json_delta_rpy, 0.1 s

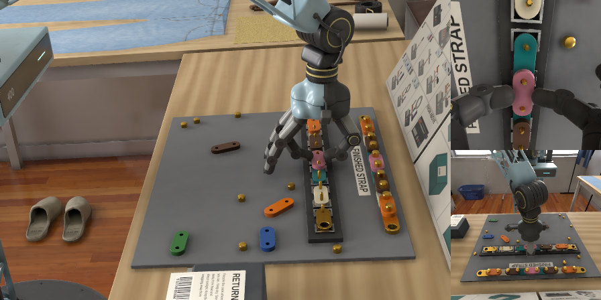R 752 -17 799, -8 0 -100, -100 -1 8, 18, tips 0 -25 158, 30 95 176, 0 17 159, -30 95 177. Camera 714 -1305 1512, -10 88 -47, 99 6 -9

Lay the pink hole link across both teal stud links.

{"arm": {"position": {"x": 0.0, "y": 0.0, "z": -0.5}, "grip": 0.02}}
